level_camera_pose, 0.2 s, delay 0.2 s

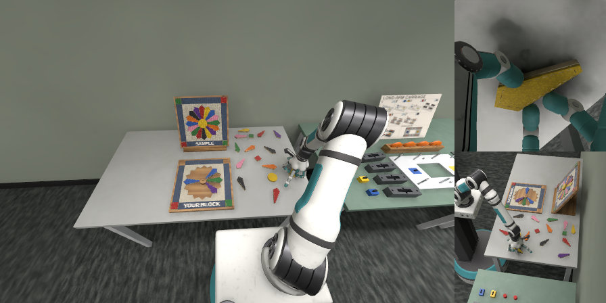R 404 790 513, 0 100 0, 95 0 -33, 29, tips 0 -24 133, 104 -34 136, 12 17 133, -13 19 133, -106 -35 135. Base. Camera 798, 0 75 66, 100 0 0
R601697378500600500595500467029t500500500i500500500m500500500r500500500l500500500 B500500500

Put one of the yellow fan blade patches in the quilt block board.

R600694378500600500595500468014t500503498i499500501m500499500r500497499l503501502
